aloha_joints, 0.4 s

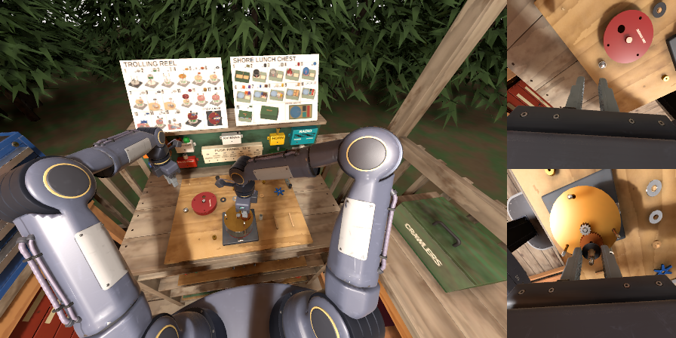R joints -10 38 26 103 -38 60 -18, 415 -29 142, 0 0 -100, 97 -25 0, 29. L joints 1 38 1 71 -22 72 -33, 565 263 184, 0 0 -100, -64 -77 0, 21. Torso joints 567. Base. Camera 55 -10 724, 71 -10 -70, -14 -99 0
[0.024, 0.664, 0.024, 1.248, -0.389, 1.250, -0.577, 0.19, -0.176, 0.665, 0.454, 1.793, -0.666, 1.053, -0.317, 0.26, 0.567, 0.000, 0.000, 0.000]

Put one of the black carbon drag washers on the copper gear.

[0.024, 0.664, 0.024, 1.248, -0.389, 1.250, -0.577, 0.19, -0.177, 0.683, 0.442, 1.803, -0.682, 1.027, -0.306, 0.00, 0.567, 0.000, 0.000, 0.000]
